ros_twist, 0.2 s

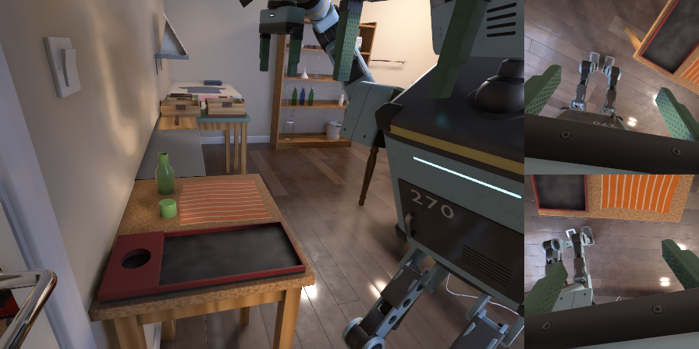R 317 -384 398, 0 0 -100, 0 -100 0, 110. L 432 -5 421, 0 0 -100, 0 -100 0, 110. Base. Camera 695 191 440, -48 -77 -42, -86 50 6

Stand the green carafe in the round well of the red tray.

right_twist: {linear: {x: 0.000, y: 0.000, z: 0.000}, angular: {x: 0.00, y: 0.00, z: 0.00}}
right_gripper: {position: 0.110}
left_twist: {linear: {x: 0.000, y: 0.000, z: 0.000}, angular: {x: 0.00, y: 0.00, z: 0.00}}
left_gripper: {position: 0.110}
cmd_vel: {linear: {x: 0.008, y: -0.148}, angular: {z: -0.01}}
